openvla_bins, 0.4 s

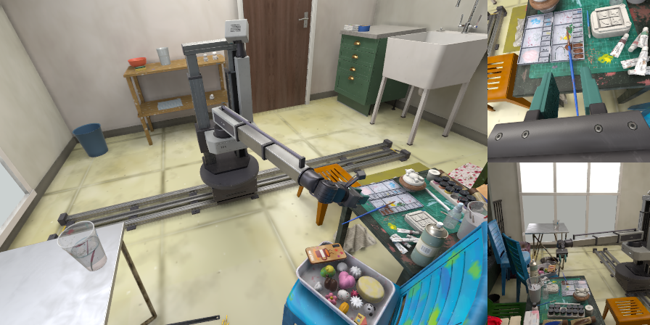R 456 132 929, 89 16 43, 29 51 -81, 31. Base. Camera 797, -8 -82 -56

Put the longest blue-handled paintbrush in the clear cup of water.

131 154 146 128 128 128 83 128 128 128
